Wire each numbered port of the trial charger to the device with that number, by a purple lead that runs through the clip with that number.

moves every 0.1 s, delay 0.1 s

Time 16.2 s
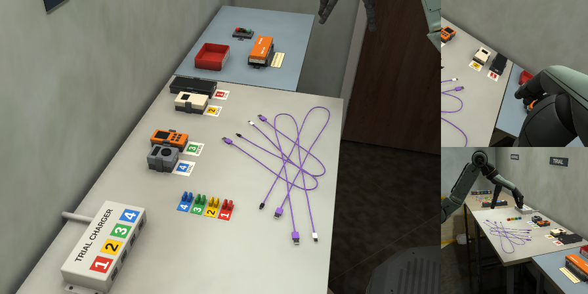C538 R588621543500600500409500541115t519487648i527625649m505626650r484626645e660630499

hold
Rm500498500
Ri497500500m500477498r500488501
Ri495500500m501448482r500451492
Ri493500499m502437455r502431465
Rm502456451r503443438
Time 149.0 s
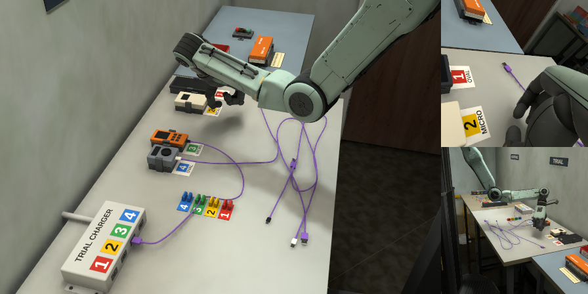C538 R503682529495600507588501547005t522539629i524574631m508552589r487548580e549627455

R507501507500504500500
R515500514501510499500
R525499522502515498500
R532499529502520498500
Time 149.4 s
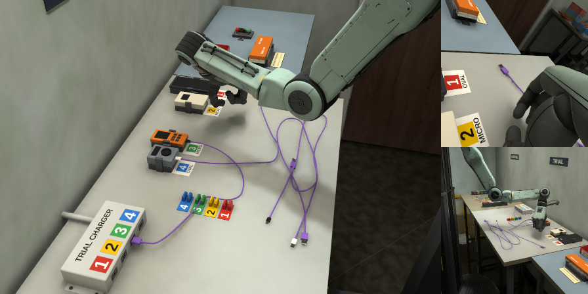C538 R506683532497600508592500540005t522539629i524574631m508552589r487548580e549626457

R537500533502523498500
R538500534502523497500
R535501532502522497500
R531503528501520497500
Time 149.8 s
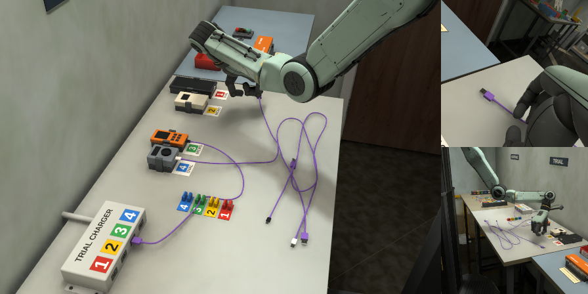C538 R522683545503599511600496509005t522539629i524574631m508552589r487548580e548621469

R521508519501513498500
R510511510501506499500
R503508503
R500502500500501499500
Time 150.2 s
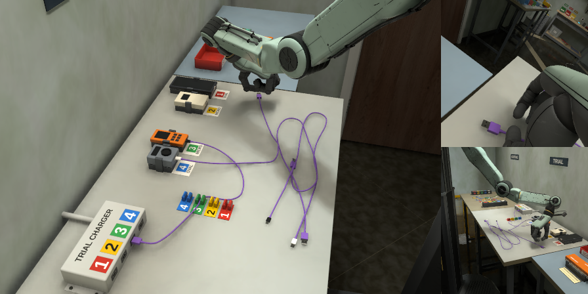C538 R532686554508599511599493487005t522539629i524574631m508552589r487548580e547614480

hold
R500499500
R500501499
R500507500500500501500
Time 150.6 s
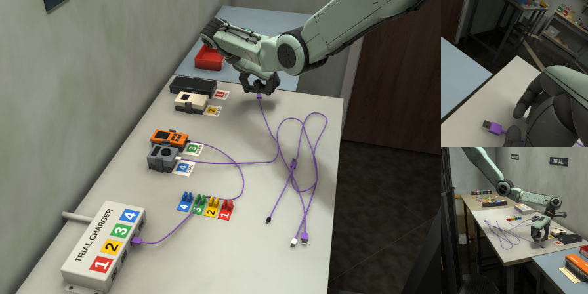C538 R532686554509599511599492486005t522539629i524574631m508552589r487548580e546613481

R500513500
R500514500
R500512500
R500509500
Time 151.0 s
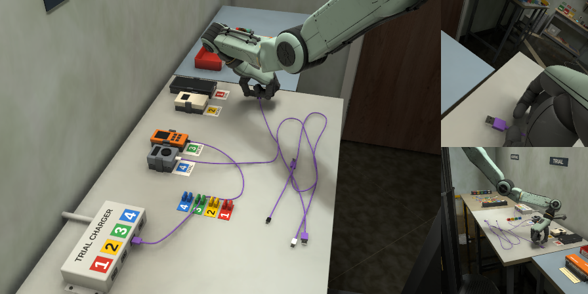C538 R532691554508599511599493486005t522539629i524574631m508552589r487548580e546612482

R500506499
hold
hold
hold
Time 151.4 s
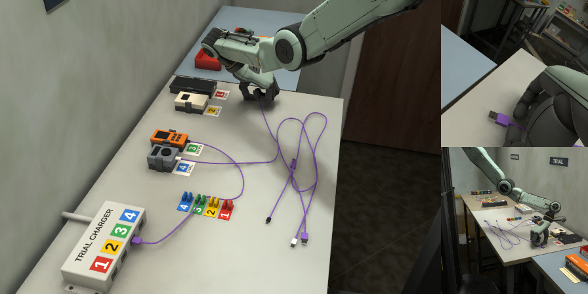C538 R532694554508599511599493486005t522539629i524574631m508552589r487548580e545611483

Rt500503500i500497500
Rt500504500i500495500
Rt500504500
Rt500503500i501495500
Rt500503500i501495500
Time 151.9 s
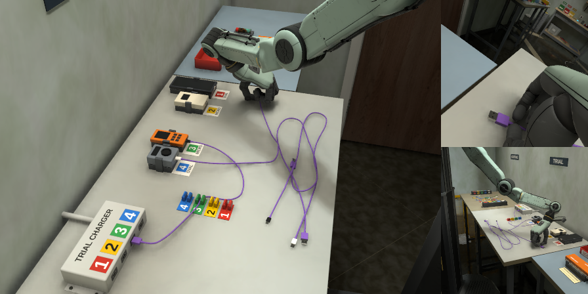C538 R532694554508599511599493486000t522543629i524570631m508552589r487548580e545611483

Rt500503500i501495500
Rt500504500i500496500
R500501500t500504500
Rt500499500i500499500
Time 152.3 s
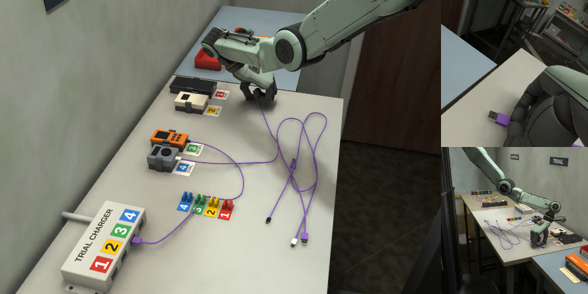C538 R532694554508599511599493486000t522546629i525564631m508552589r487548580e545611483

Rt501502498i501497498r500500499
Rt501503497i501495497m500500497r500500496
Rt500504498m500500496
Rm500500496r500500496
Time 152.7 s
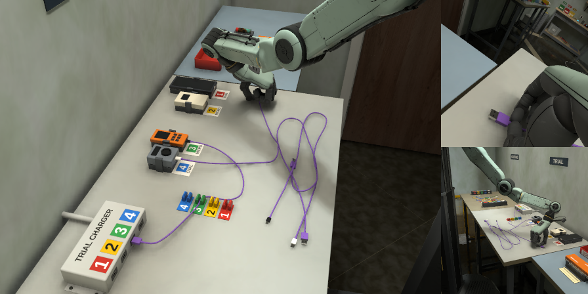C538 R532694554508599511599493486000t522546629i525563631m508553588r487548578e545611483

R500494500t501505498i501495498m500500496r500500497
R500483500t501506497i501495497m500500496r500500497
R499477498500496500500i501494497m500500496r500501497
R497478493500490500500t501507496i501493496m500500496r500501497
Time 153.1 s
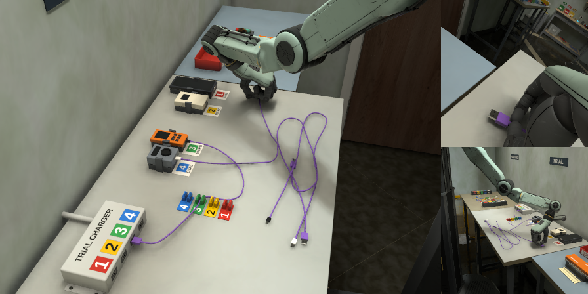C538 R532691554508599511599493486000t522546629i525563631m508553583r487548574e546613482

R495481489500486500500
R494482487500484500500t501509496i502492496m500501497r500501498
R493484485500480500500
R492486482500475499500m500501498r500501498
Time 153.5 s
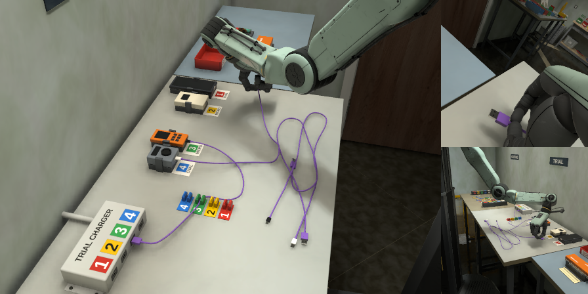C538 R530681550505599512600494505000t522546629i525563631m508553578r487550570e551621471

R490485480501472499500
R490484479501471500500t501509495i500492495m500500499r500501498
R490485479500472500500
R491487482500475500500
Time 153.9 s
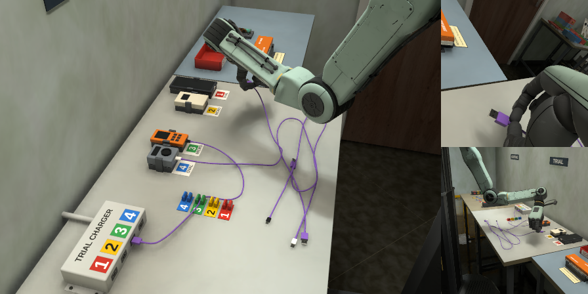C538 R526674542500599514589494544000t522546629i526563631m508554576r487551568e560630456

R493490487501481500500
R495494491500487500500
R497497496500493500500t501508496i501493496
Rt501505497i501495497
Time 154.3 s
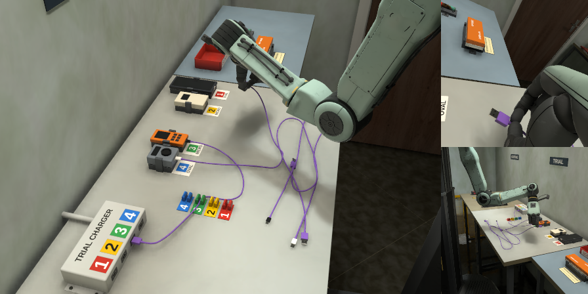C538 R522670536497599513572493569000t522546629i525563631m508554576r487551567e567634447

Ri501496498
Rm500500501r500500501
hold
B495500507
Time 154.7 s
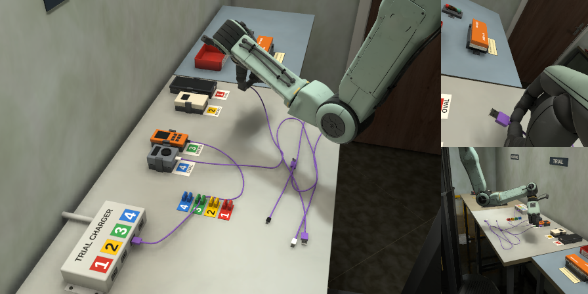C538 R522670536496599513571493570000t522546629i525563631m508554576r487551568e567634446

B487500521
R501499498 B478499536
R501498497 B471499546
B468499548
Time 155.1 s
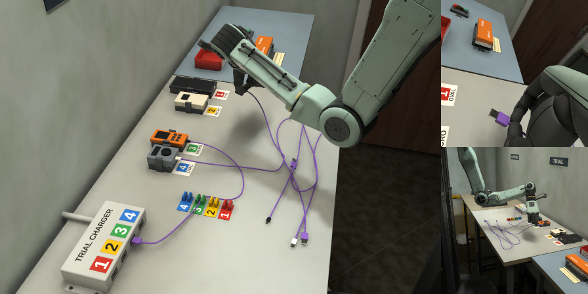C538 R519670528496599513567493574000t522546629i525563631m508554577r487551568e569634441

B470499546
R500501501 B475499540
B484499526
B493500511
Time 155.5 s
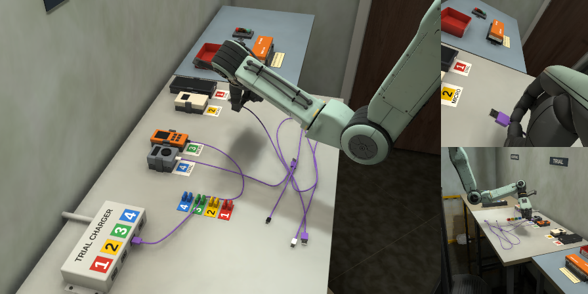C538 R515669507493599513556493583000t522546629i525563631m508554577r487551568e576634428

R499501502
hold
hold
hold
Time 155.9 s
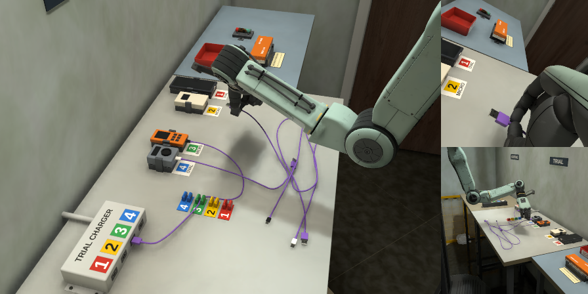C538 R514670504493599512554493584000t522546629i525563631m508554577r487551568e578634427

hold
hold
hold
R496502495500494500500
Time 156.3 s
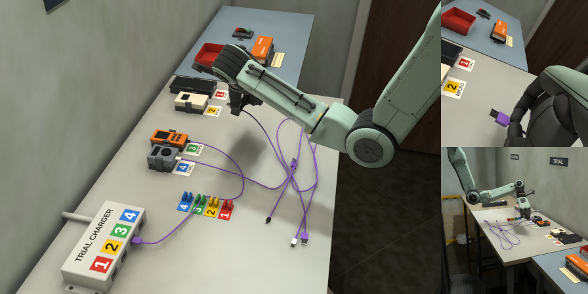C538 R514670504493599512554493584000t522546629i525563631m508554577r487551568e578634427

R493504489500487500500
R489506481500479500500
R485508476500473500500m500500501r500500501
R483509474500470500500i501495497
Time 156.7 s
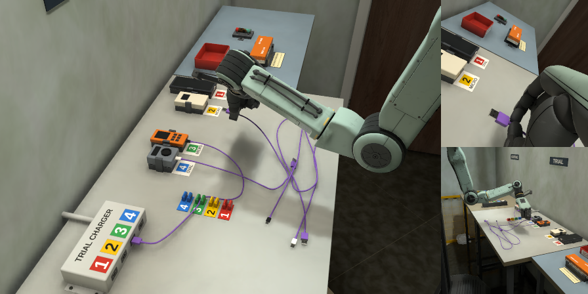C538 R511671500492599511537493592000t522546629i525563631m508554577r487551568e582636423

R482510473500468501500t501506497i501494497m500500499r500500499
R482510473500467501500t501507496i501494496
R482510472500467501500t501508496i501493496
R481510472499468501500t501509495i501492495
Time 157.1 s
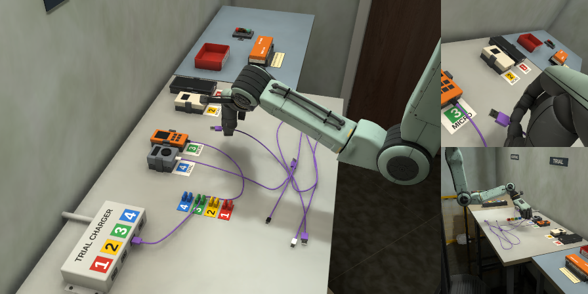C538 R503676488488599506491493599000t522546629i525563631m508554577r487551568e593638417

R480509472499468501500
R480509473500467501500t502509495
R480510472500467501500
R481510471499468501500
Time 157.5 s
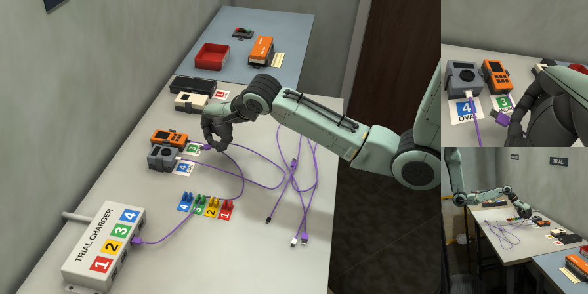C538 R494680475487599499445493583000t522546629i525563631m508554576r487551568e598638415

R481510471499469501500
R481509467499473501500
R482508462499479501500
R486506463499487501500
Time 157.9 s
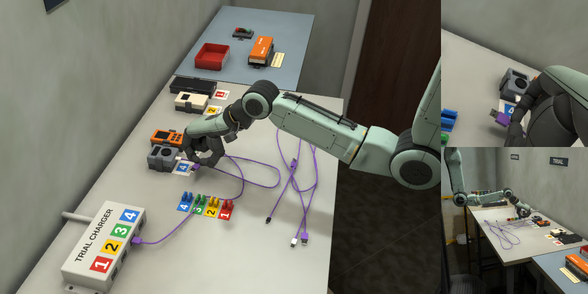C538 R486684462489599494414493550000t522546629i525563631m508554576r487551568e597638415

R489504466
R491504468499499500500
R492504469m500500499
R493503473
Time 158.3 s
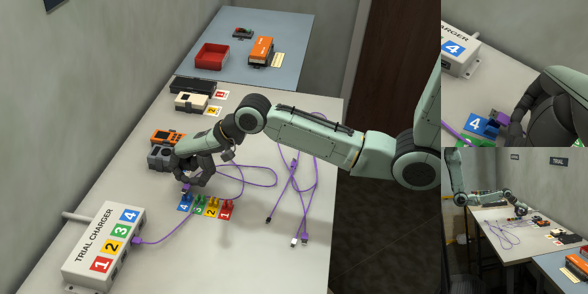C538 R480686446489599492409493540000t522546629i525563631m508554576r487551568e597638414

R494502478
R497501487
hold
Rt502508496i502493496
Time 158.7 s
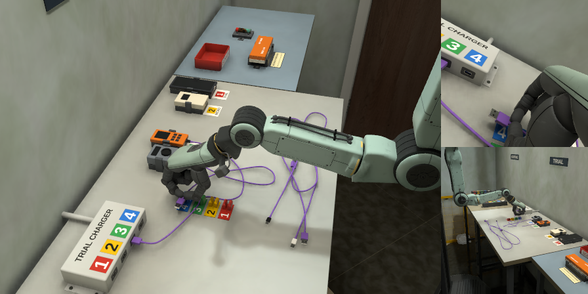C538 R478687437489599492409493540000t522546629i525563631m509554575r487551568e597638414

Rt501506497i501495497
R500501500499500501500t501505498i501496498m500500501
R498505500497500501500r500500501
R497509500495500502500m500500502
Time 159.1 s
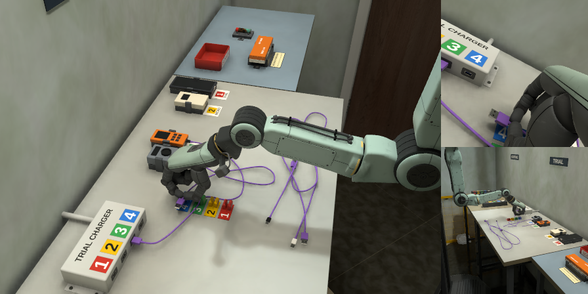C538 R478687437489599491409493540000t522546629i525563631m508554576r487551568e597638414

R497510499
R499510497
R499507492499500500500
R498505487499500501500
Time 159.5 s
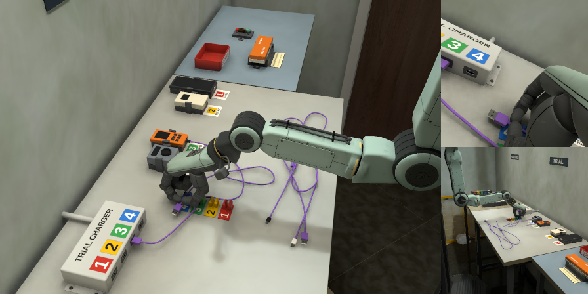C538 R477692436487598487409493540000t522547630i525563631m508554577r487551569e597638414

R497502482498500501500
R497500479496501501500
R497499479496505502500
R498499480496511502500
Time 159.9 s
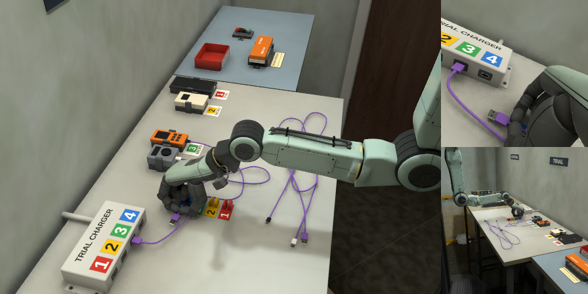C538 R475693428486598483409494541000t522547630i525563631m508554577r487551569e597638414

R501500485497516502500t501505497
R502499490498519501500t501506497i501495497
R502499492498520501500t501507496i501494496m500500499r500500499
R502499492499521501500t501508496i501493496
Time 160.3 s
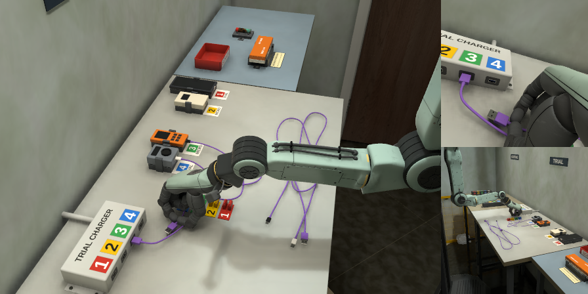C538 R475693422479596483421494561000t522547629i526563631m508554577r487551569e600638413

R503500492499522501500t501508495i501492495
R501499492499524501500t501509495m500500499
R501499491499528500500t502509495
R500499490499530499500
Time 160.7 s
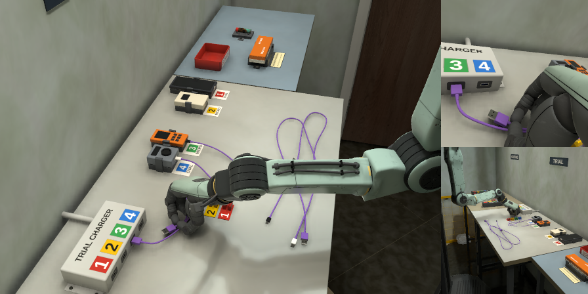C538 R476692418472596490446493584000t522547629i525563631m509554576r487551568e597638413

R497498490498530497500
R495498491498530496500
R495499492498530496500
R495499492497529496500
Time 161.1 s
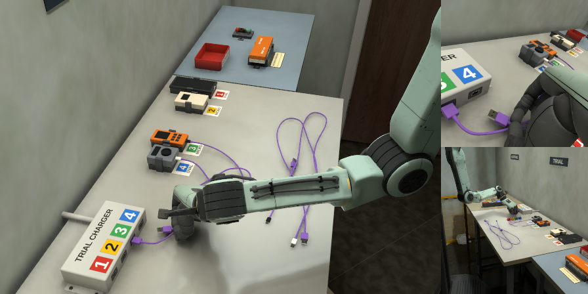C538 R475691415472596501488496599000t522547629i525563631m509554576r487551568e582636408

R494498493497526495500
R492497495497520494500
R490497498497512494500
R488497501497506493500
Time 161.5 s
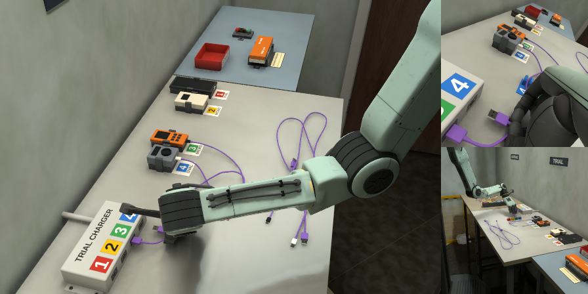C538 R473690412479597507526499596000t522547629i525563631m509554576r487551568e563630402

R488497503498502493500t502508496
R491497503498500495500t501507496i501493496
Rt501505498i501496498
Rm500500501
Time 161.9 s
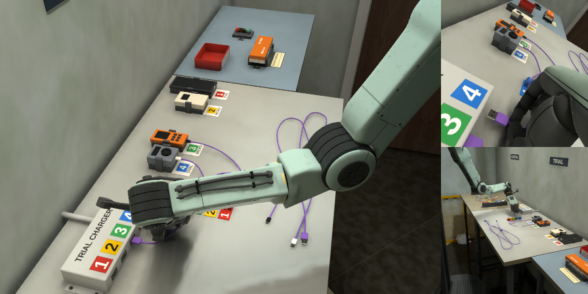C538 R468689413488599505531499595000t522547629i525563631m509554576r487551568e552625401

Rr500500501
Rt501505497
R499500501499500501500
R498500502497499504500
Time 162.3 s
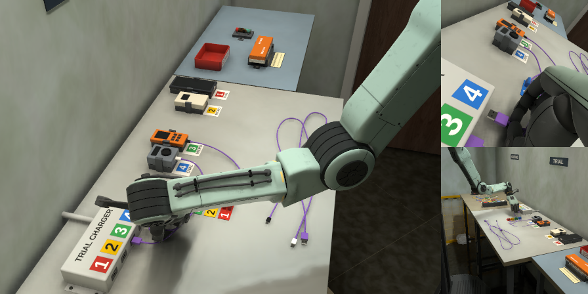C538 R468689413488599504531500595000t522547630i525563631m509554577r487551568e552625401

R498500503497499504500
R498500502
R497500500
R497500500500499501500
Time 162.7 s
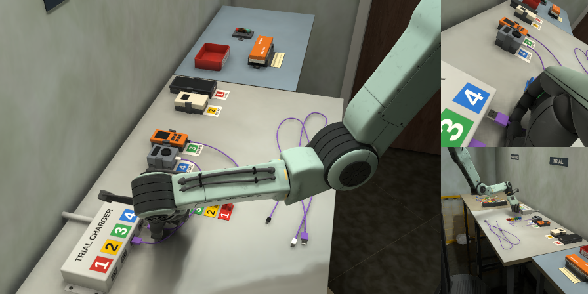C538 R467689414484599501530504595000t522547630i525563631m509554577r487551569e554626402

R497500501
R497500501500500500500
R497499501
R496499500
